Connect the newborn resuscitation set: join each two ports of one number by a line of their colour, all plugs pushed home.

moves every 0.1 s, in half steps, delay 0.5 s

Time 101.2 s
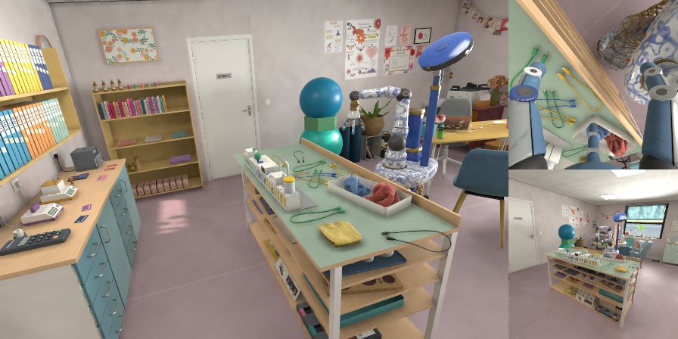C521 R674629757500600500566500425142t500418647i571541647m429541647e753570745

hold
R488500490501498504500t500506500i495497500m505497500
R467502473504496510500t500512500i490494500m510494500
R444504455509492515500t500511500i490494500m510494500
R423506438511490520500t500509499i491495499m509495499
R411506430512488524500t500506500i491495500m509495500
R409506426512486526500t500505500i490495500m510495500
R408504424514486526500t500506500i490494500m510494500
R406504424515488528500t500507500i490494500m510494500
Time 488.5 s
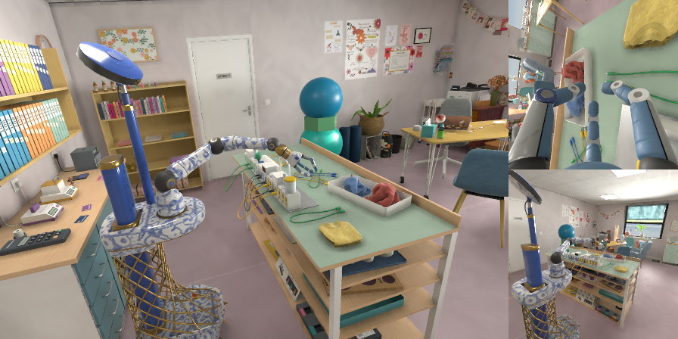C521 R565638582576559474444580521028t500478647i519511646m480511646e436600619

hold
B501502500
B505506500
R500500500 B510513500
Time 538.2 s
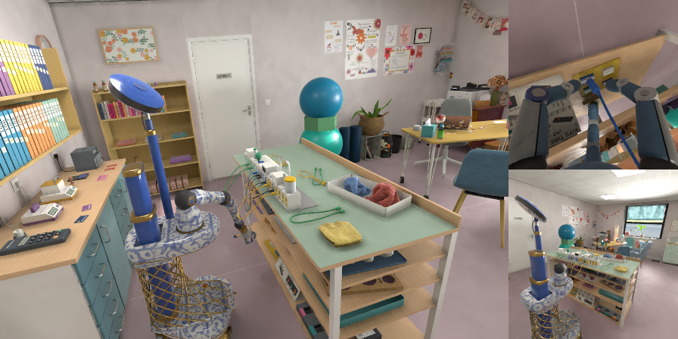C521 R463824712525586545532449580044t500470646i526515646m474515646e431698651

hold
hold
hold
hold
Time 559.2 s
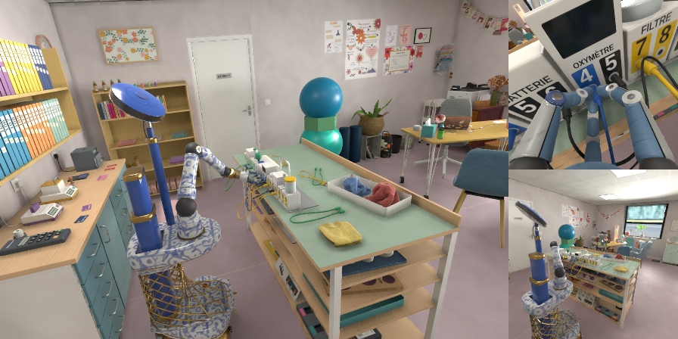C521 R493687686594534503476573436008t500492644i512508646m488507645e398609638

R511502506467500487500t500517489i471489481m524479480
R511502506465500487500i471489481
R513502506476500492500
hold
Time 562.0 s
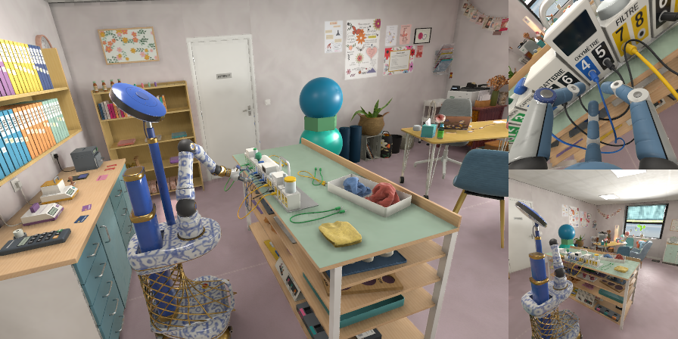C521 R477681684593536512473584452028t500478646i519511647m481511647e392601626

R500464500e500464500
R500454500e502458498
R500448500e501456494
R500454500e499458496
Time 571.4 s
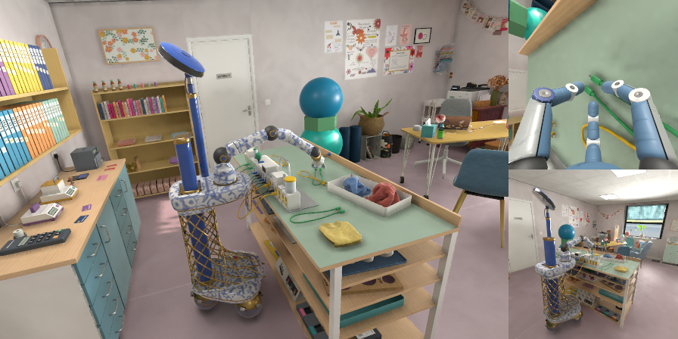C521 R604683726528564572474577442032t500476646i520512647m479512647e516602673

R514522534500502500500
R519528541
R518528538
R512526522
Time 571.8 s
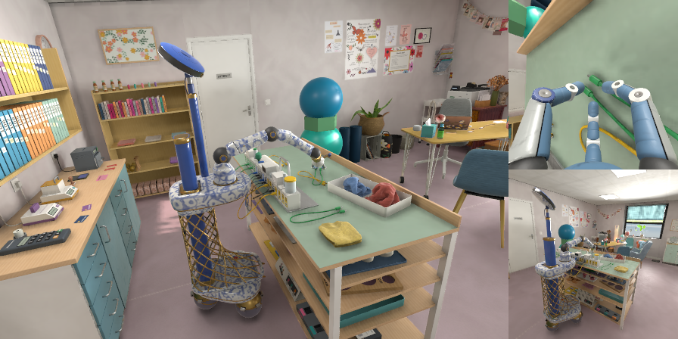C521 R604684726528564572474577442032t500476646i520512647m479512647e516603673

R503522508
R496514501
R494510503t500502500i497498499m502500500
R497508505t500508500i492495500m506499501
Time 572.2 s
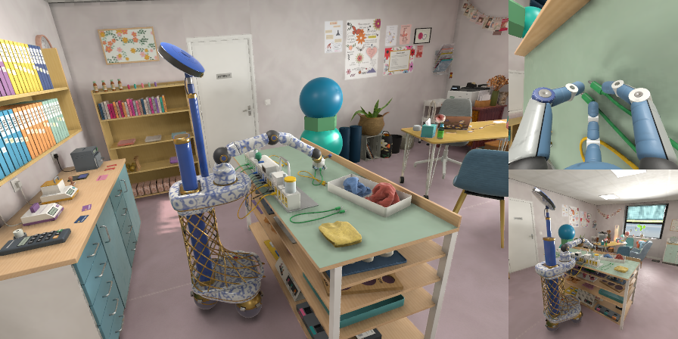C521 R607688732528564572473577442032t500476646i520512647m479512647e517611676

R498508502t500512500i490494500m509498501
R500508502t500501499i498499499m501502500
R500508500t500505498i492496496m507499498
R500508502t500507497i489495495m510498496
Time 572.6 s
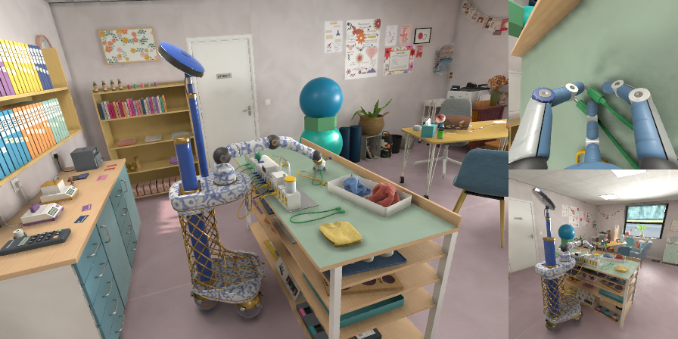C521 R608692734529564572473577442030t500476646i520512647m481509646e518617677

R500508502
Rt500504499i490496496
R500506500
hold
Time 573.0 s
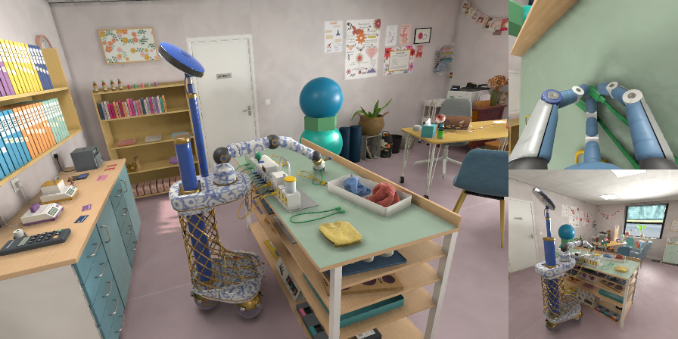C521 R608693735528564572473577442015t500485647i515508648m486504646e518617677

hold
hold
hold
hold
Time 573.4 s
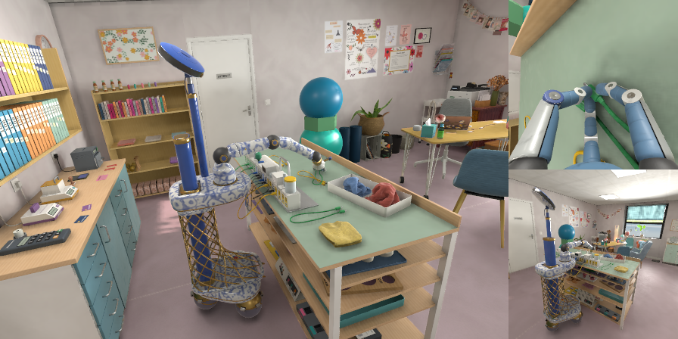C521 R608694735529564572473577442009t500490644i513505646m487501645e518618677

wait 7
R500500500
R500484500
R499462496
R494430489
R489406482502500498500
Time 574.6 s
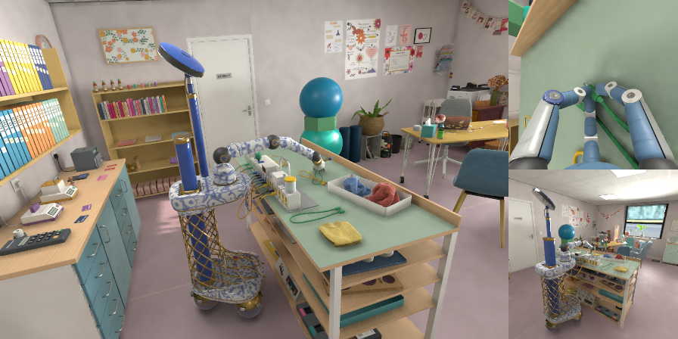C521 R608694735529563572473577442009t500489645i513505646m487501645e518617677

R483392472505498491500
R480388463508498489500
R475388458512498486500
R472390456512496484500
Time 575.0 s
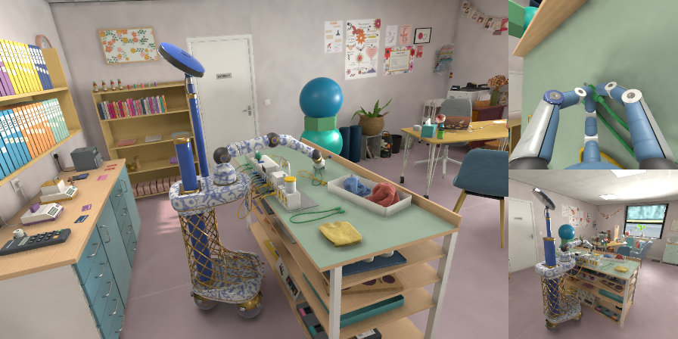C521 R607688734529564572473577442009t500490644i513505646m487502645e517614678

R472390454512496484500
R472392452512496484500e458426452
R471392450512498484500e454432453
R471392450512498484500
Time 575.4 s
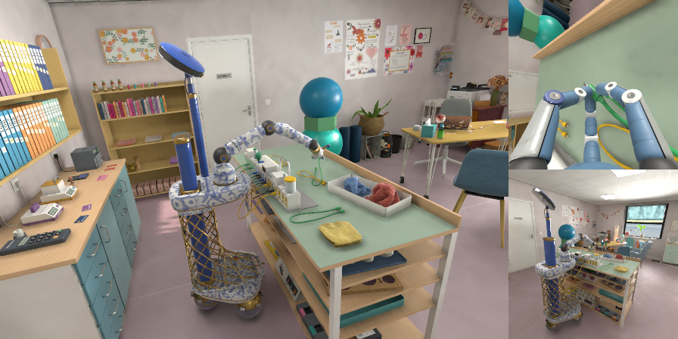C521 R603665728533558575480581446009t500490644i513505646m487502646e512593674

R471392450511498482500
R472392452513498482500
R472394452512498484500
R472394452512498484500
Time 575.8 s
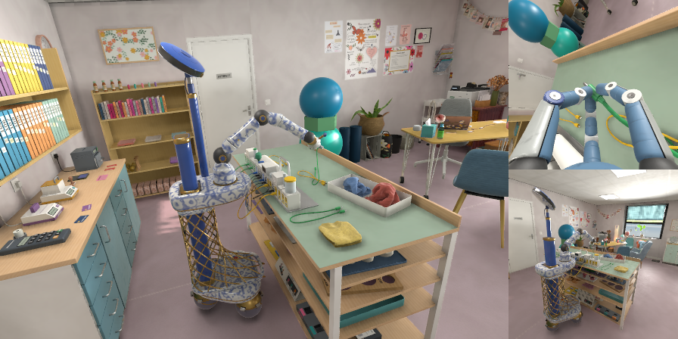C521 R597641718538547580492588452009t500490644i513506646m487502646e503574664

R472392452511498482500t500501500m505499498
R474392454511500482500
R477390457511500482500t500495502i504503502m497503502
R477390459511500482500t500499501i500500501m501501501
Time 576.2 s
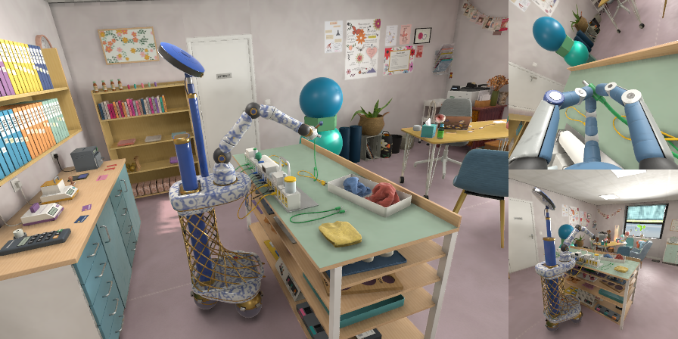C521 R591617708544534583504592460005t500491644i511505645m490503645e491561656

R480390463511500482500t500502499i495498498m505498498
R483390468511502482500t500504498
R486400478511502482500t500497501i502502501m498501501
R489412486510502484500t500499501i500501500m501500500
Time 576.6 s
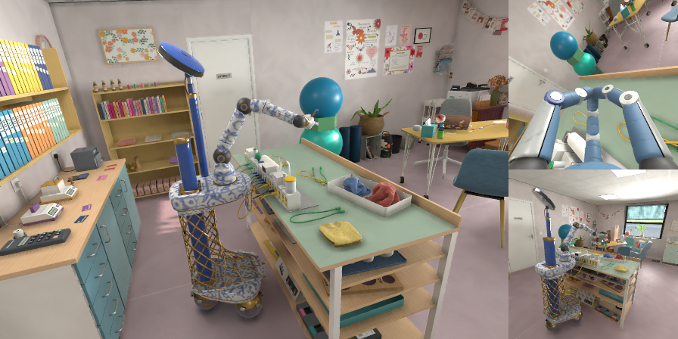C521 R585593698548521585517593467000t500491644i507504644m493503644e480553652

R494426491510502486500m501500500
R497436494510502486500t500504499i495497498m505497498
R498440498508502485500t500499501i502501502m497502502
R496442499508504485500t500500501i500500501m501500500
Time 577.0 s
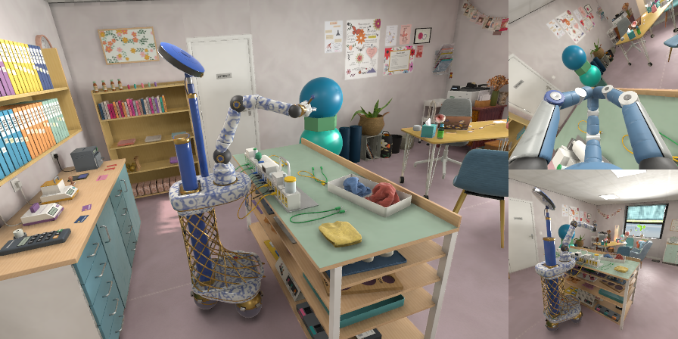C521 R581568690551508586529592474000t500491644i507503644m493503644e471549649

R495440497508504487500t500499501i502502501m497502501
R498462498507502491500i502501501
hold
R502500500
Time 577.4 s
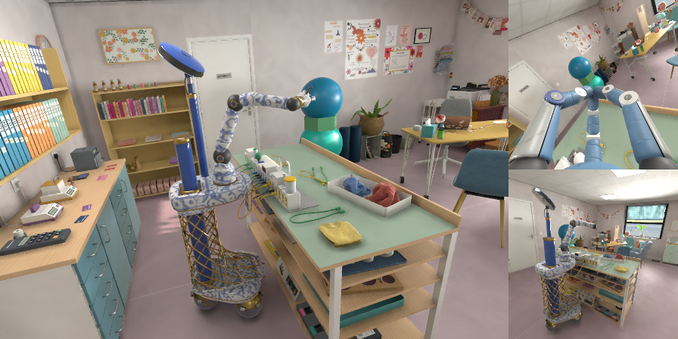C521 R580552688552497585539590479000t500491645i507504645m493503645e467547649

hold
R500500500t500498500i501501500m499501500
R501518506498498502500t500493500i506504500m494504500
R504544513495496507500t500488500i510506500m490506500
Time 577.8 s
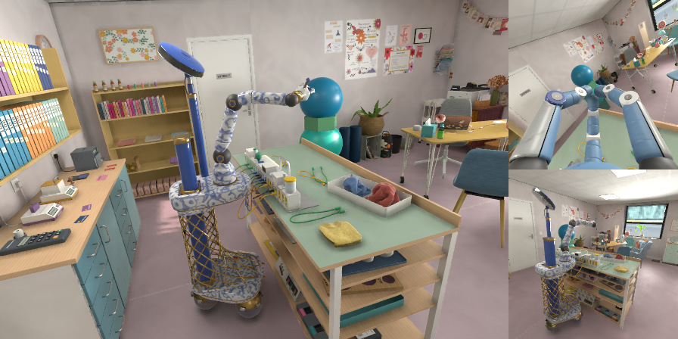C521 R579542688553489584546587482004t500490646i509505646m491505646e466547649

R510574523492494511500
R513600528488492514500
R513614532488490516500
R514616534487490518500
R514616534487490518500
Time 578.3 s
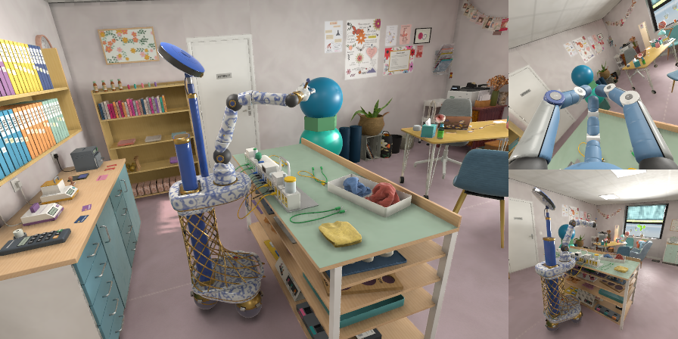C521 R579544688553489584545587483010t500487646i511506646m489507646e466547649

R512616535487492518500
R514618534485492519500
R512616537485492517500
R514616534486492516500
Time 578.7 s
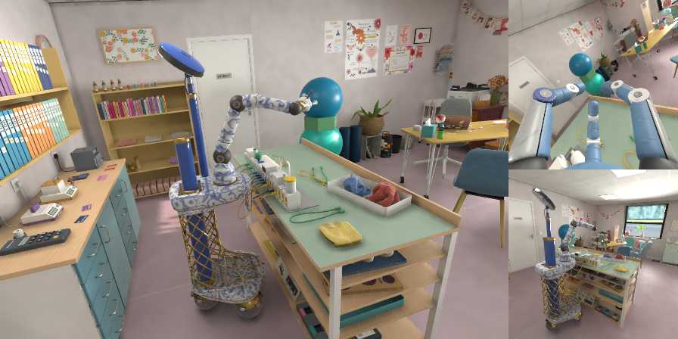C521 R581564694548500587538590479029t500477646i520511647m480511646e472549650

R514616534485492519500
R514616534485494519500
R512616537485494517500
R512616537485494517500
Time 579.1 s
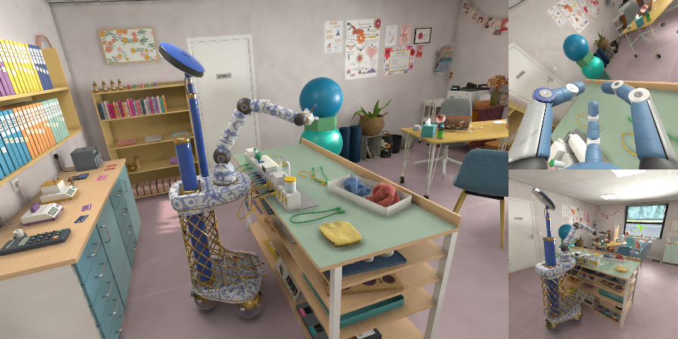C521 R584590702541515590527592472030t500477646i520511647m480512646e482554652

R514616536485494519500
R514614536485496517500
R514614536485496517500
R512616537485496517500
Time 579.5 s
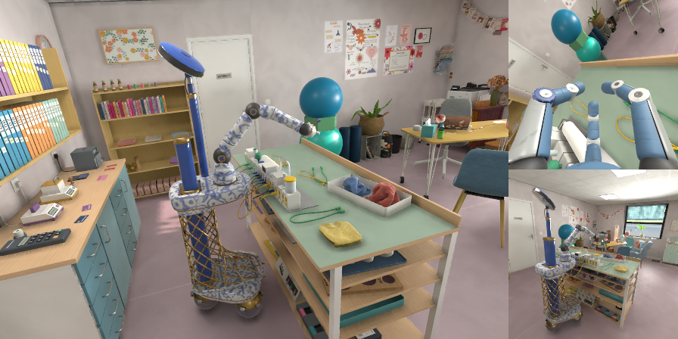C521 R586613709534528590518592465030t500477646i520511647m480512646e493563655

R514616538485496517500
R513612540485496517500
R512608538484496515500
R509590533488498512500
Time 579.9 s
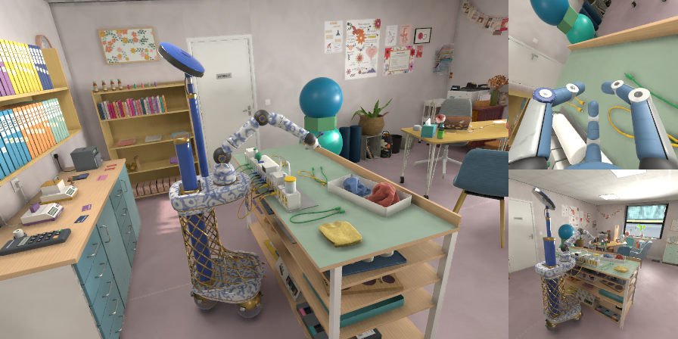C521 R590642718523543587506589455030t500477646i520511647m480512646e504575661

R506564525491500508500
R503534516494500503500
hold
hold
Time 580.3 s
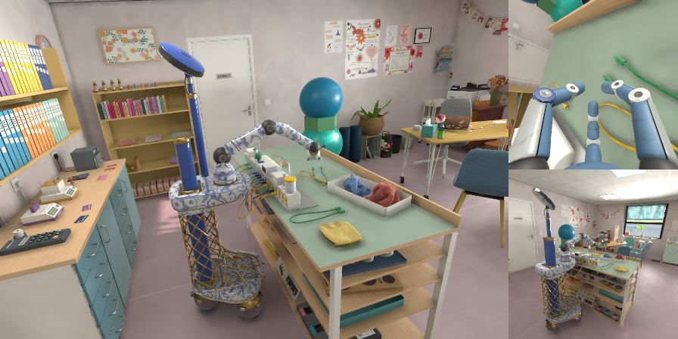C521 R592665725515554583498584446030t500477646i520511647m480512646e514593668

hold
hold
R501510516
R502522534
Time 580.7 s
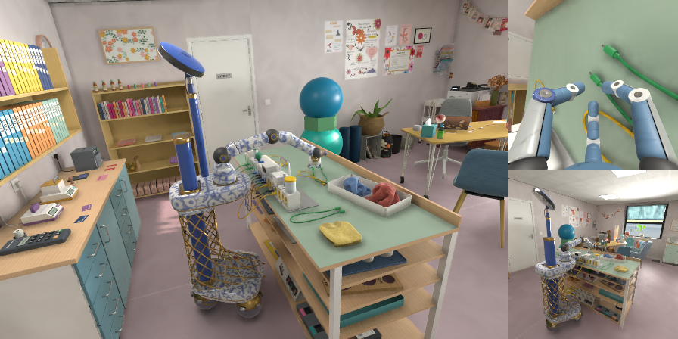C521 R594684731508562578492579439030t500477646i520511647m480512646e517607673

R502526538
R503524532
R502520522
R500518514
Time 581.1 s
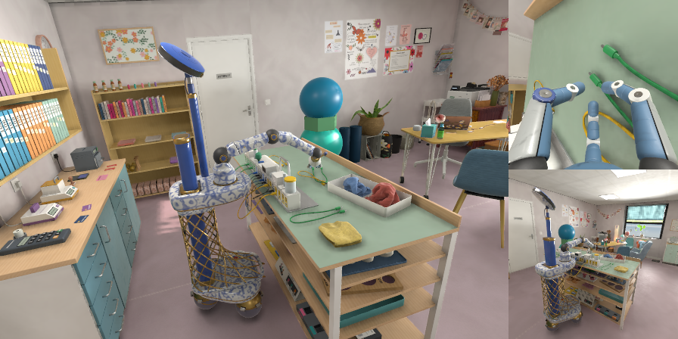C521 R594684732508562578492579439030t500477646i520511647m480512646e517607674

R502516510
R501516508t500502500i497499500m502499500
R501510504t500508500i493496500m507496500
R498506500t500511500i490495500m510495500
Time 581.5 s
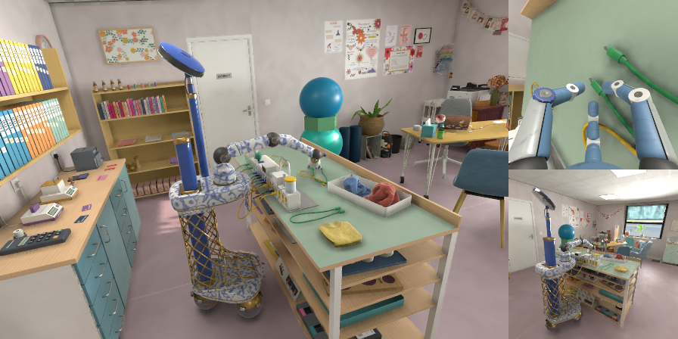C521 R595689739508562578492579439030t500477646i520511647m480512646e518614677

R500506500t500503499i496498498m504499499
R500506500t500504498i492496496m507497497
Rt500503498m507498496
R500504500t500504499i491497497m508498497
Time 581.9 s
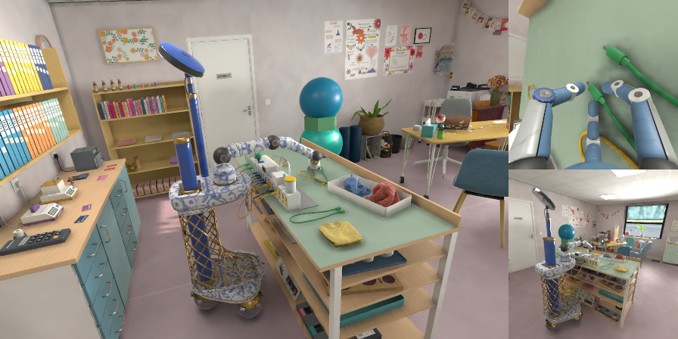C521 R595692741508562578492579439029t500477646i519511647m481511646e518618678

Rt500503499i492498497
hold
hold
hold
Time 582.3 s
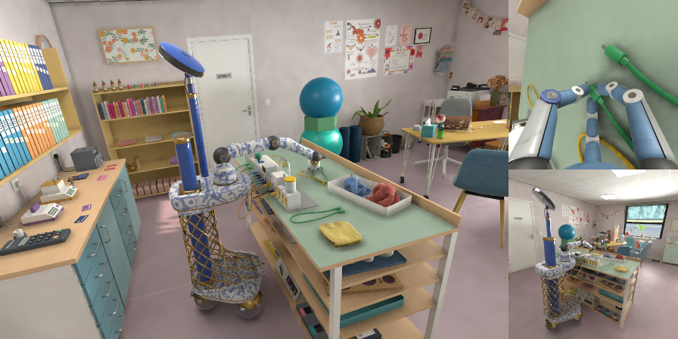C521 R595693741508562578492579439014t500485645i514506646m486506646e518619678

R502496500
R501480494m508500497
R500460486502500500500
R498442464t500501499
R497428446504500497500i492499496
R499422435507500493500
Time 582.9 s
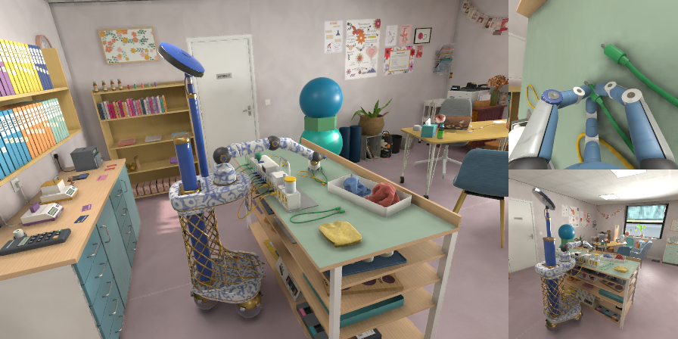C521 R595694741508562578492579439011t500488645i513504646m486504645e518619678

R504424428509500490500
R508428426510500488500
R512432425514502486500
R516432424516502485500
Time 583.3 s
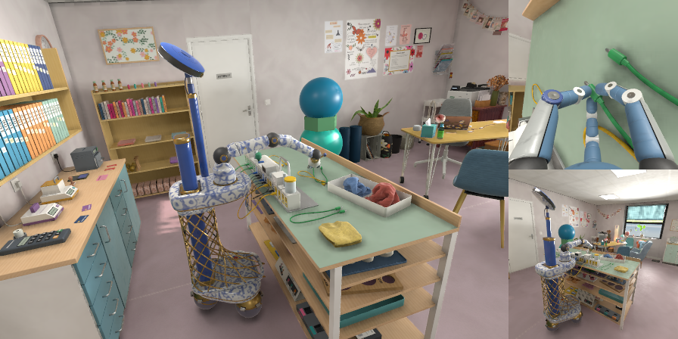C521 R595686738509561579492579440011t500488645i513505646m486505646e517612676

R518434422514502486500
R520434424514502486500i491498497
R522434425514502486500
R526436425512502486500m508498496
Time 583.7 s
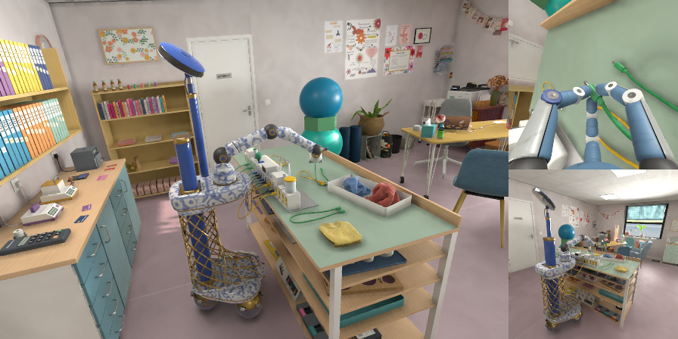C521 R596670723514555582498583445011t500488644i513505645m486505646e515596667

R530436424512502486500i491498496
R530434426512504486500
R529434428512504488500
R525430431512504486500m509499496
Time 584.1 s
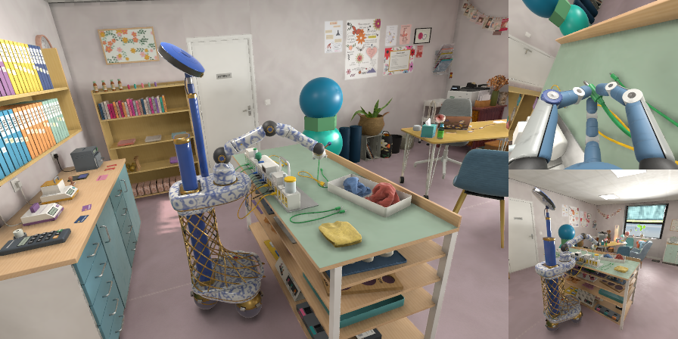C521 R600654706522543587507589454011t500488644i513505646m486505646e514590656

R522428436512504484500
R517420442514504484500
R510414450514504486500
R499408470512506486500
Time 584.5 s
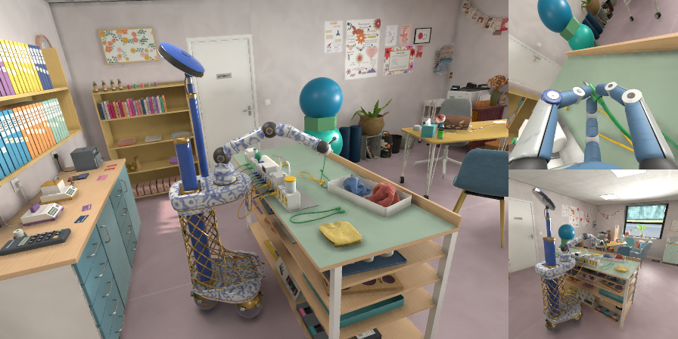C521 R606639689528533590516591462011t500488644i513505646m486505645e513590646

R489404492510506488500
R476402512509504490500t500500501
R470406525507502491500e457432507
R463410532505502493500
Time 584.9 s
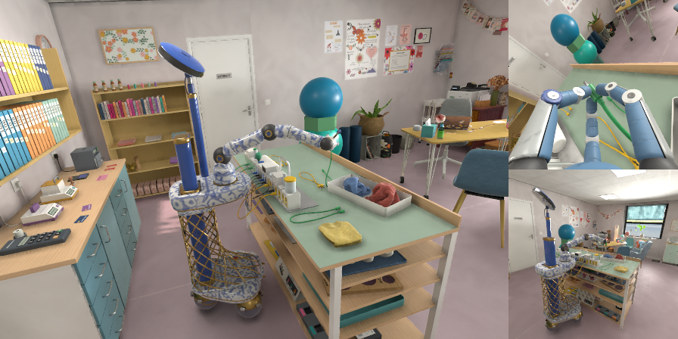C521 R611623675534521592525592469011t500488644i513505646m486505645e513591638

R457412535505502493500
R452416540t500500499
R451420545503500495500
R449422545503500495500
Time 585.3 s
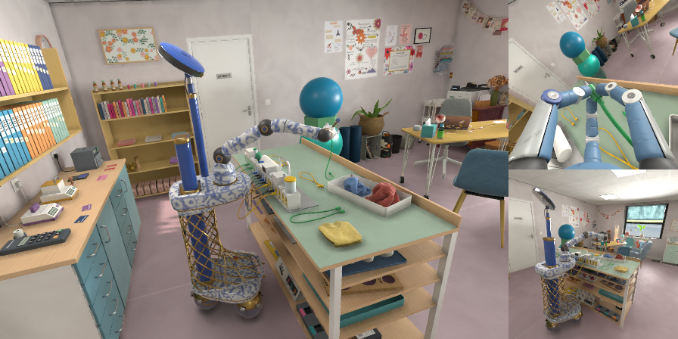C521 R609602672539511591532591475011t500488644i513505646m486505645e507582636

R446424543501502496500
R448424541503502495500
R455424536505502495500
R469430523505502493500
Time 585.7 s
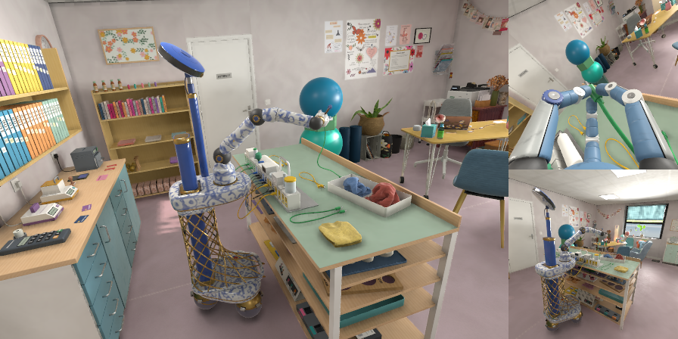C521 R600583680541506591536590477011t500488645i513505646m486505645e496566640

R482436513506504489500
R490440504508506489500
R494440499510506486500i491497495
R495438497510506486500
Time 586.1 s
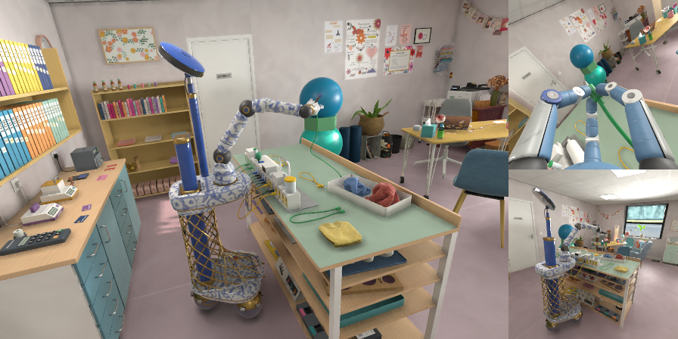C521 R588566690542503591539589479011t500488644i513505646m486505645e482555645

R495434497510506488500t500500501i492497496
R495420497510508488500m509500496
R493406497510508486500
R491396497510508486500
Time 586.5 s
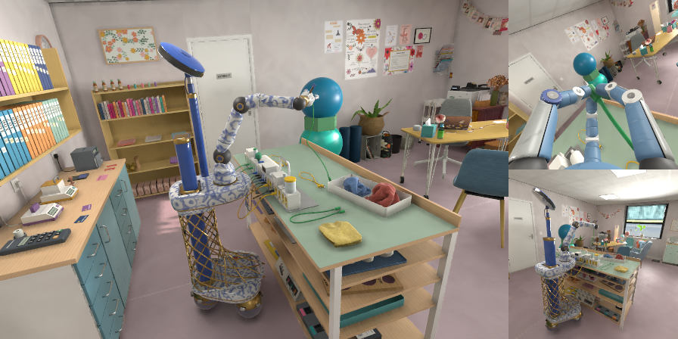C521 R584551693545496589545587481011t500488644i513505646m486505645e475551647

R491394497510508486500
R491394497510510486500
R493394497510510486500
R491394497510508486500
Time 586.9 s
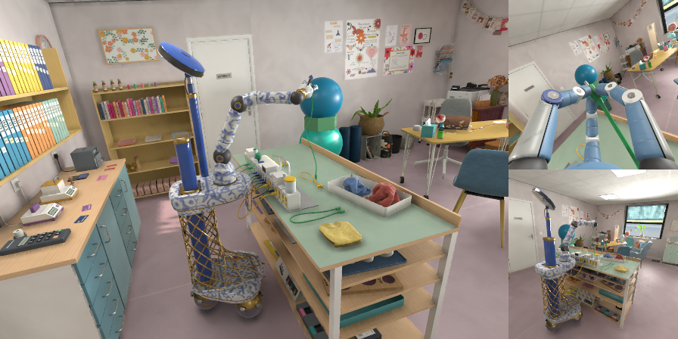C521 R583539693548487587551585485011t500488645i513505645m486505645e472549648

R491398497510508486500
R493416497510508488500
R496440499507506493500m509499496
R498468500503502495500
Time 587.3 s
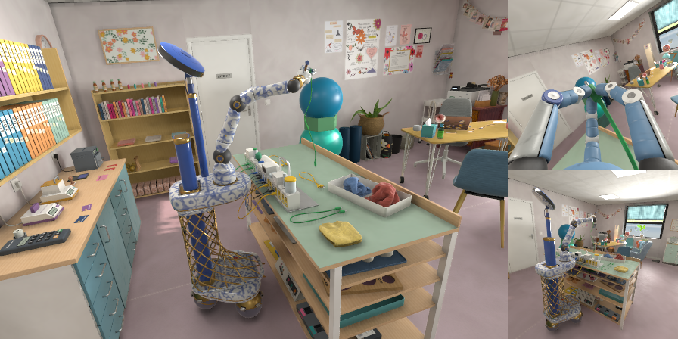C521 R581513692552475582559579487011t500488645i513505645m486505645e471549649

Ri491498496
hold
R500500498502500500500
hold
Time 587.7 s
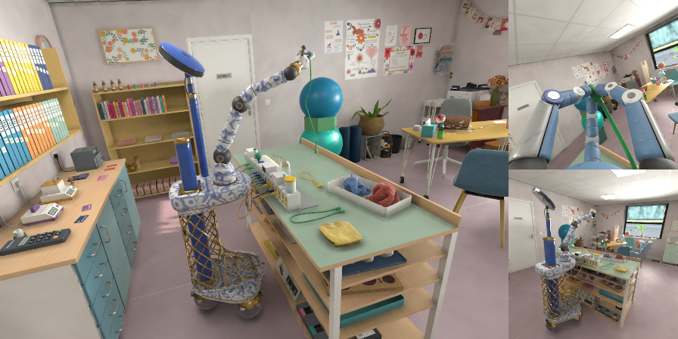C521 R580491691554465577566574488011t500488645i513505645m486505645e474550649

hold
hold
hold
hold
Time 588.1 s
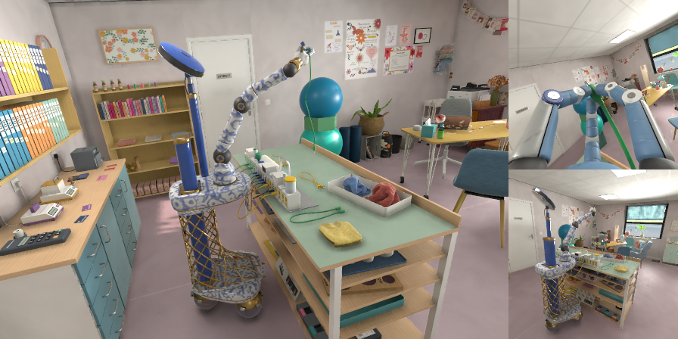C521 R580487691554463576567573489011t500488645i513505645m486505645e476551649

hold
hold
hold
Rt499501499
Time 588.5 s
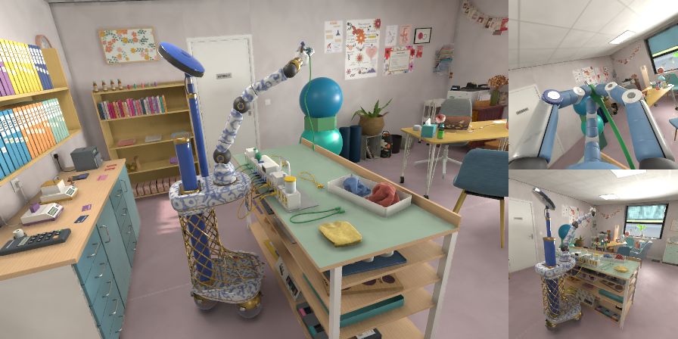C521 R580487691554462575567573489011t500488645i513505645m486505645e476551649

hold
Rm509499497
Rt499500500
hold
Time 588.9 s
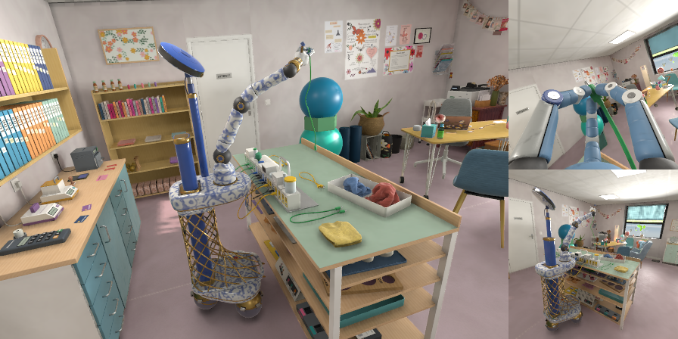C521 R580487691554462575567573489011t500488645i513505645m486505645e476551649

Rt499500500i492498496m510499496
R500500500500502500500t499500500
Rt499500500
Rt499500500
